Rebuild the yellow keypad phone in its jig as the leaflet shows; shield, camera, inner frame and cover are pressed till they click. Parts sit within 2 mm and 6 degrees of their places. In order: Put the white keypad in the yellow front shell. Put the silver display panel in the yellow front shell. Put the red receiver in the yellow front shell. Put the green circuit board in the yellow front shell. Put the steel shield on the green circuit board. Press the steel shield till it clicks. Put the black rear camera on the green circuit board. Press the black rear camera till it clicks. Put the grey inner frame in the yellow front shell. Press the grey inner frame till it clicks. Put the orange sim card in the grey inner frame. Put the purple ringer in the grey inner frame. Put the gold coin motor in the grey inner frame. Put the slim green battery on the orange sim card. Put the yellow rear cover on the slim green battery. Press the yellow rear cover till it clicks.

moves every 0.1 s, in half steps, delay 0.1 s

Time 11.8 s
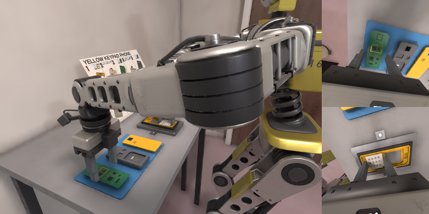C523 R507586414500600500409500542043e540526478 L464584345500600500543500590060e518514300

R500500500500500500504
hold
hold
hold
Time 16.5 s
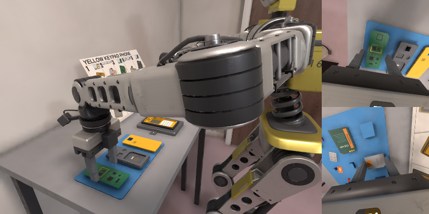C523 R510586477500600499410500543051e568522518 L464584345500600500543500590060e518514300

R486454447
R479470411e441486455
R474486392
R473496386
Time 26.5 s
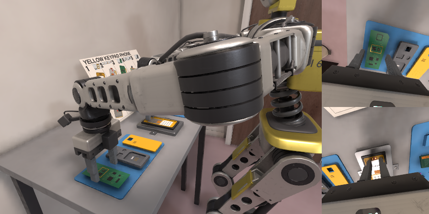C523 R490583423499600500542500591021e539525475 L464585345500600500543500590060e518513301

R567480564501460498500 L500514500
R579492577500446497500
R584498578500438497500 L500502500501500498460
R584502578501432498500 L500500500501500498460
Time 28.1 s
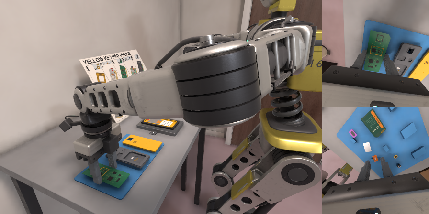C523 R536580465500600500438500579030e578519524 L464588345500600500543500590049e518514301

L502478501
L505456509
L520450542
L535462574
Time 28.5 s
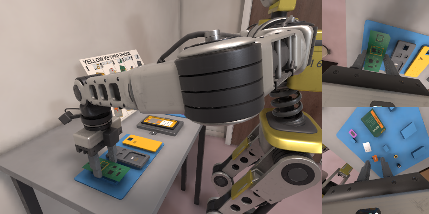C523 R536580465500600500439500579030e578519524 L466581349500600500542500591049e518512301

L546478593
L549492599
L551500600
L549500601e461496548
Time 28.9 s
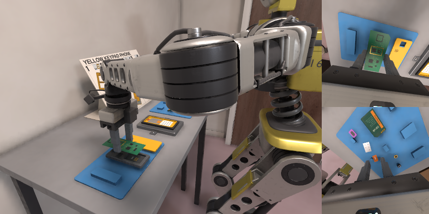C523 R536580465500600500439500579030e578519524 L476578369500600500543500590049e512512308

L549500601
L552500601
L552500601
L551500600
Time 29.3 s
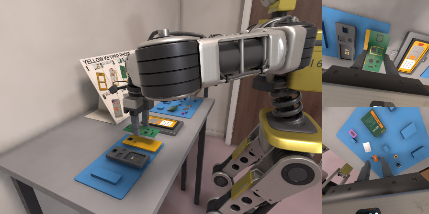C523 R536580465500600500439500579030e578519524 L487578391500600500543500590049e503513321

L551500600
L549502599
L542512588
L535522572e486510571
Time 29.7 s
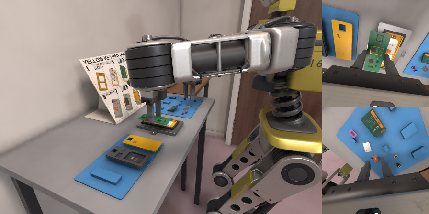C523 R536580465500600500439500579030e578519524 L498579411500600499543500590049e497515340

L521528540
R500498500 L507526513
R500498500 L502518501
hold
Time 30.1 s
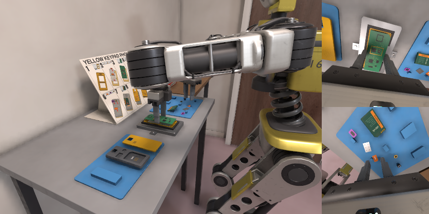C523 R536580465500600500439500579030e578520524 L500584417500600500543500591049e496517346

hold
hold
L498502499
L498506499
hold
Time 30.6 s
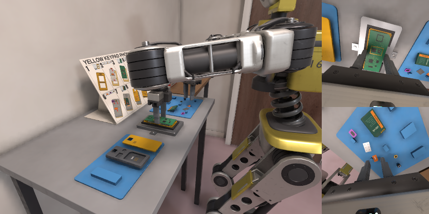C523 R536580465500600500439500579030e578520524 L500584417500600500543500590049e497517346

hold
hold
L500500500500500500510
L500500500500500500506
hold
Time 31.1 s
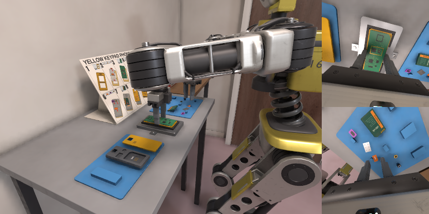C523 R536580465500600500439500579030e578520524 L500585417500600500543500590059e497518346

hold
hold
hold
R494506488 L495484491
R489514476 L489472476
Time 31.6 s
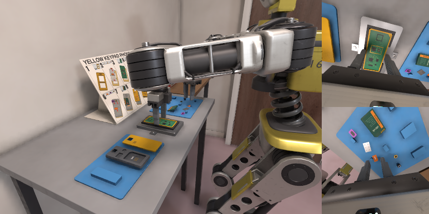C523 R536580464500600500439500579030e577520524 L500584416500600500543500590055e497517345

R485518465 L476474447
R482520462 L466486421
R484520469 L457494406
R491516480 L455498402
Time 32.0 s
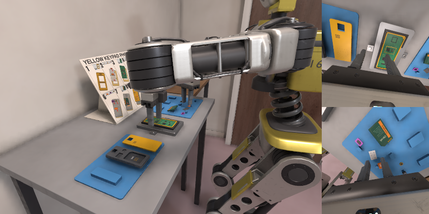C523 R532584457500600500438500579030e570523519 L493580401500600500543500590055e500515330

R496508492 L457500404
L457500404500500500506e537486425
R500500500 L455500402
L455500402499500502505
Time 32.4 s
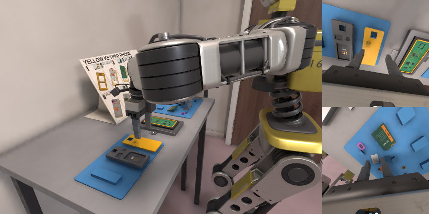C523 R532585456500600500439500579030e569524518 L483580380500600501543499590061e508512313

L461506412
R500500500 L466508424
L477514448
L487520472
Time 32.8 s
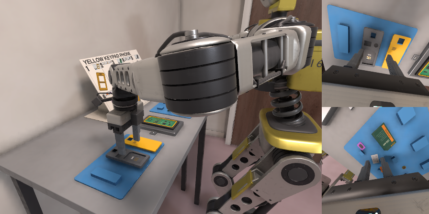C523 R532585456500600500439500579030e569524518 L476581364500600500543500590066e514513304

hold
L498506499500500500500
hold
L500500500
R500502500
R500512500
